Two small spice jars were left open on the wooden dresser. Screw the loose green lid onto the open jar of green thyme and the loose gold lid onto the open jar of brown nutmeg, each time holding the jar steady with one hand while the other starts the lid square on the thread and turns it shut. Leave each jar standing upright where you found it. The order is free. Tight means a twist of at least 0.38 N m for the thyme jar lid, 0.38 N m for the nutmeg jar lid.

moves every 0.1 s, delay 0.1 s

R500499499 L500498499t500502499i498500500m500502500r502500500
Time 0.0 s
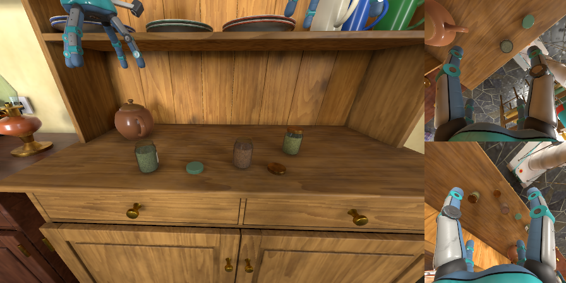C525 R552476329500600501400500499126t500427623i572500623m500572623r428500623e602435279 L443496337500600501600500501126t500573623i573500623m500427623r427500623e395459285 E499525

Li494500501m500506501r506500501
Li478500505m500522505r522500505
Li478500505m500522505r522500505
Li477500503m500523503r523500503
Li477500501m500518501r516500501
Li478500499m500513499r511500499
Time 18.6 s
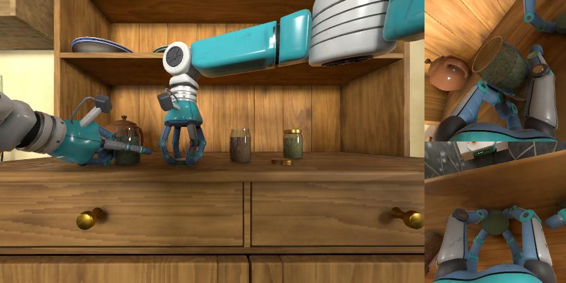C500 R484510334500600500443500582039t500474622i526500622m500527622r473500622e548460300 L446506338528524593596500471090t500574623i483500576m500471624r513500596e380449261 E497500

Lt500476501m500517494
Lt500471500m500515495
Lt500466499m500515494
Lt500461497m500514494
Lt500461497m500511495
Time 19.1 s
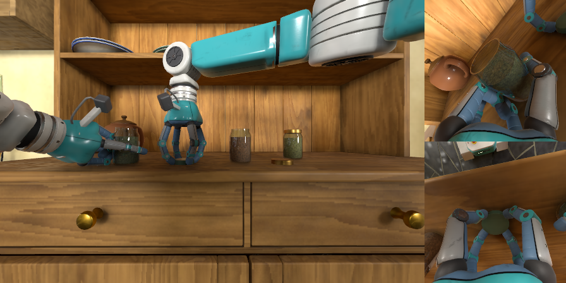C500 R484510334500600500443500582039t500474622i526500622m500527622r473500622e548460300 L446506338528524593596500471053t500560624i483500575m500493619r513500596e380449261 E497500

Lt500462497
Lt500463497m500507496
Lm500510494
Lm500513491
R500497500
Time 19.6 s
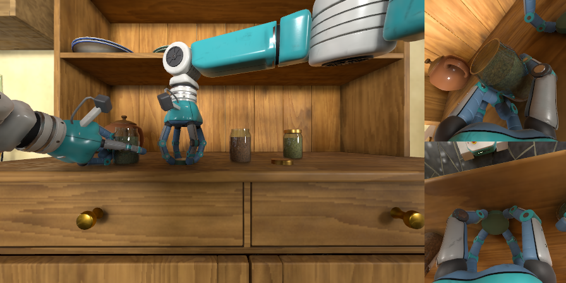C500 R484510334500600500443500582039t500474622i526500622m500527622r473500622e548461300 L446506338528524593596500471042t500556624i483500575m500501616r513500596e380449261 E497500

R499489500
R496480502 Lm500505495
R488471506501501500500 Lm500508492
R485470508501502499500 Lm500509491
R490482505 Lm500512488
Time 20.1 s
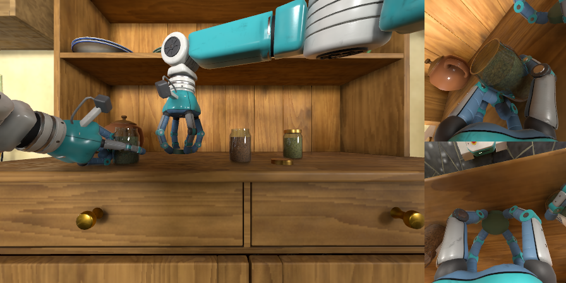C500 R482503335500600500443500582039t500474622i526500622m500527622r473500622e543458298 L446506338528524593596500471041t500555624i483500575m500501616r513500596e380449261 E497500

Lm500514486
Lm500515486
hold
Lt500484502m500492507r501500500
Lt500505501m500489503
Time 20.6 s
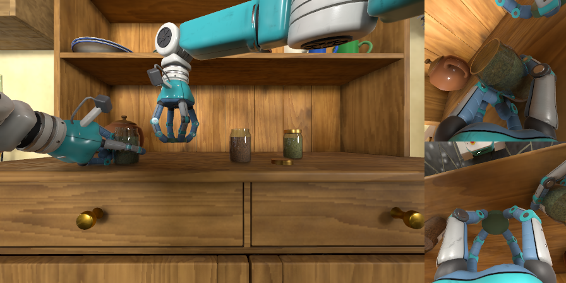C500 R480498336501600500444500583039t500474622i526500622m500527622r473500622e538457296 L446506338528524593596500471040t500555624i483500575m500501615r513500595e380449261 E497500

Lt500500502m500491501
Lt500497502m500491500r501500498
Lt500495503m500489502
Lm500487503
Lt500495503m500486503
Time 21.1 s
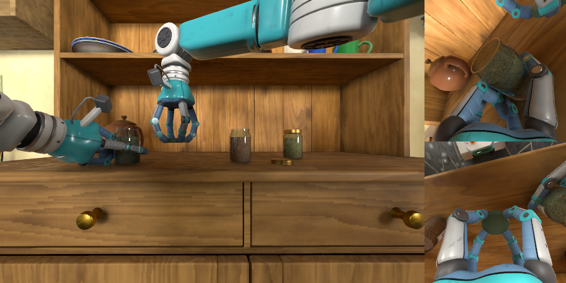C500 R480498336501600500444500583039t500474622i526500622m500527622r473500622e538457296 L446506338528524593596500471058t500561626i483500576m500490618r513500598e380449261 E497500

Lt500497503m500486503
hold
hold
hold
R504496500500500501500
